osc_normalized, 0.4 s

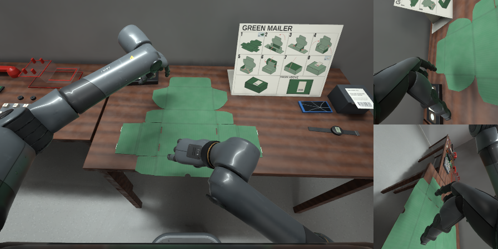R 373 -6 117, 42 -4 -91, 21 98 5, 71, tips 17 -13 122, 29 105 124, 6 44 75, -13 40 66. L 709 131 148, 18 36 -92, -66 73 15, 71, tips 17 13 122, 29 -105 124, 6 -44 75, -13 -40 67. Base. Head 0 54. Camera 123 0 637, 58 0 -81, 0 -100 0

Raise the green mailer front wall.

[0.000, 0.000, 0.000, 0.000, 0.000, 0.000, -0.47, 0.000, 0.000, 0.000, 0.000, 0.000, 0.000, 0.000, 0.000, 0.000, 0.000, 0.000, 0.000, -0.097, 0.162, -0.074, -0.558, 0.347, 0.619, -0.48, 0.000, 0.000, 0.000, 0.000, 0.000, 0.000, 0.000, 0.000, 0.000, 0.000, 0.000, 0.000, 0.000, 0.000, 0.000, 0.000, 0.000]
